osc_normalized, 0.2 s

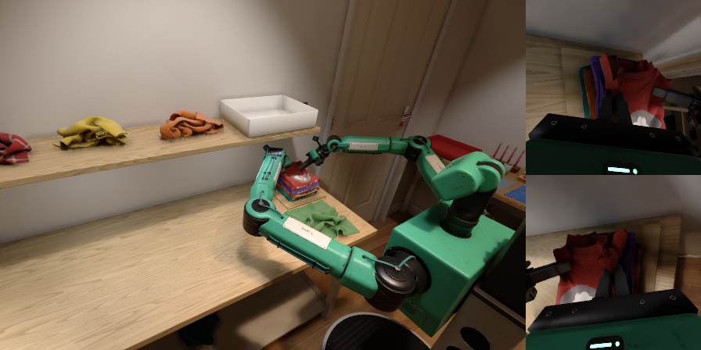R 777 -62 101, 44 50 -75, 23 -87 -44, 6. L 782 67 104, 40 -54 -74, -29 -84 46, 7. Base. Camera -109 808 757, 71 -50 -51, -54 -84 7

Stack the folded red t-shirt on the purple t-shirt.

[0.035, -0.011, 0.018, 0.019, -0.033, 0.013, 0.46, 0.034, 0.012, 0.018, -0.014, -0.022, -0.018, 0.46, 0.000, 0.000, 0.000]
